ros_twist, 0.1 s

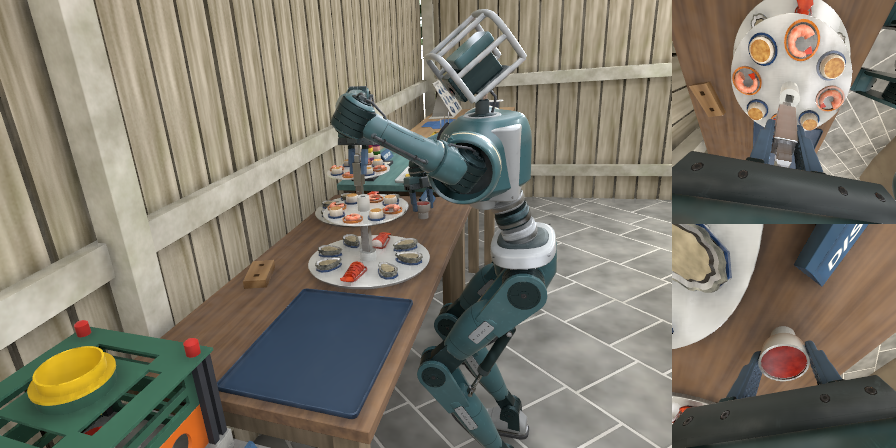R 279 -296 824, -13 14 -98, -71 -71 -1, 57. L 367 123 1081, 1 21 -98, -100 6 0, 26. Base. Camera -141 1450 1446, 39 -86 -35, -92 -37 -10

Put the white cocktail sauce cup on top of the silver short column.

right_twist: {linear: {x: 0.000, y: 0.000, z: 0.000}, angular: {x: 0.00, y: 0.00, z: 0.00}}
right_gripper: {position: 0.048}
left_twist: {linear: {x: -0.009, y: 0.000, z: -0.004}, angular: {x: 0.00, y: 0.00, z: 0.00}}
left_gripper: {position: 0.000}
cmd_vel: {linear: {x: 0.000, y: 0.000}, angular: {z: 0.00}}
